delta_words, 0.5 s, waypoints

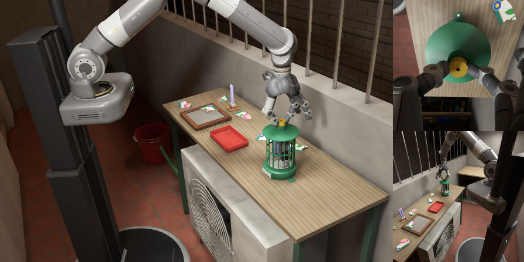R 241 654 1175, 0 100 0, 91 0 41, 23, tips 0 -25 175, 30 95 176, 0 22 178, -30 95 176. Base. Camera 883, -5 50 87, 100 10 0

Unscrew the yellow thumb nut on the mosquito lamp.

R up 1 away 2 ccw 61 close 15t500520492i500500500m500468485r500500500 B500500500
